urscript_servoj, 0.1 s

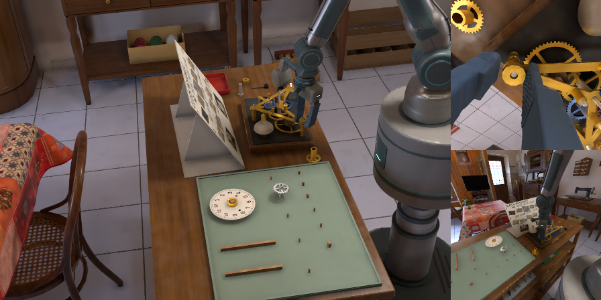R joints 2 22 135 -13 20 148, 419 -36 96, 7 -8 -99, 67 -74 10, 31. Torso joints 165. Base. Camera 554 1607 1242, 5 -79 -61, -100 -3 -5
servoj([0.0428, 0.3790, 2.3578, -0.2291, 0.3415, 2.5768])
rq_move(167)
set_torso([0.165])
set_base([0.000, 0.000, 0.0000])

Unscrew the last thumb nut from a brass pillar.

servoj([0.0414, 0.3801, 2.3563, -0.2281, 0.3429, 2.5774])
rq_move(255)
set_base([0.000, 0.000, 0.0002])
